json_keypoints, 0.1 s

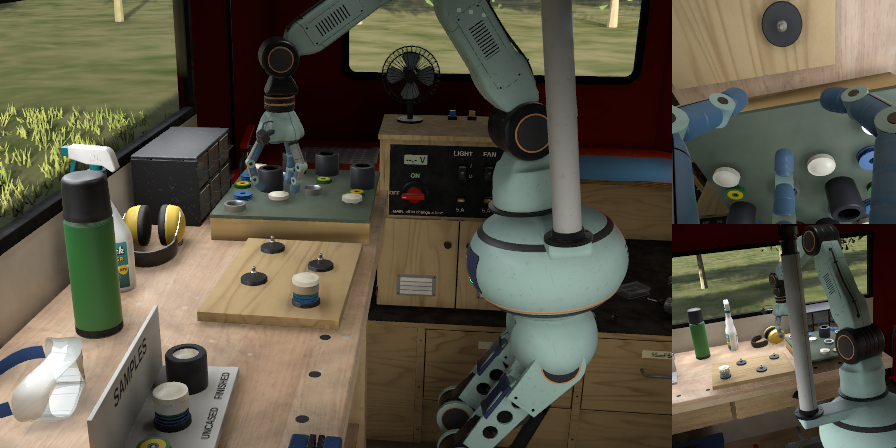R 461 127 144, 0 0 -100, 75 -66 0, 65, tips 0 -41 146, 35 20 146, -35 20 146. Base. Camera 184 1693 609, 10 -94 -33, -99 -11 0
{"arm": {"points": [461.5, 127.2, 264.1, 429.4, 155.4, 144.1, 493.5, 99.0, 144.1], "thumb": [0.0, -40.6, 146.3], "index": [35.2, 20.4, 146.4], "middle": [-35.2, 20.5, 146.3]}, "base": [0.0, 0.0, 0.000]}

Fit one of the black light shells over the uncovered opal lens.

{"arm": {"points": [476.0, 77.0, 264.0, 440.2, 100.3, 143.9, 511.8, 52.7, 144.1], "thumb": [0.0, -40.7, 146.3], "index": [35.9, 20.9, 146.4], "middle": [-35.3, 20.6, 146.3]}, "base": [-0.1, 0.2, 0.000]}
